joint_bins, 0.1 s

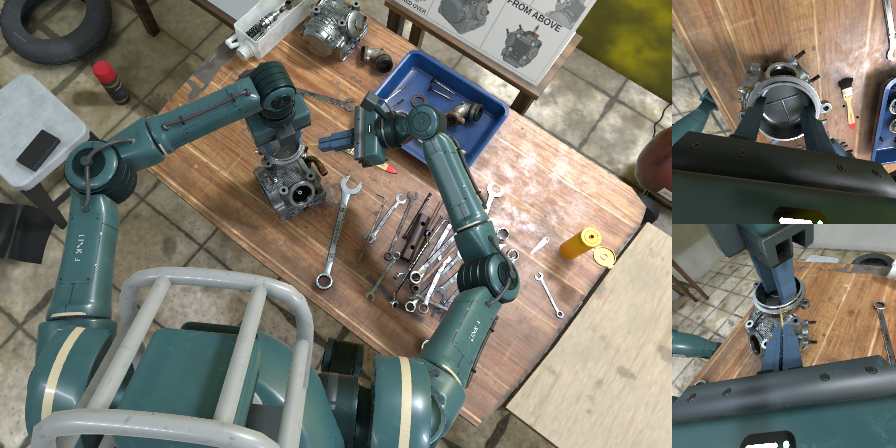R joints 61 30 -52 72 114 -74 112, 546 -55 166, -8 88 -48, 100 9 1, 1. L joints 91 11 -87 68 90 -94 -90, 538 32 160, 0 1 -100, 55 -84 -1, 47. Torso joints 247. Base. Camera 76 -118 1098, 31 2 -95, 12 -99 2

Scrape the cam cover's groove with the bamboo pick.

127 128 128 127 128 128 127 0 127 128 127 129 127 129 110 115 131 128 128 128
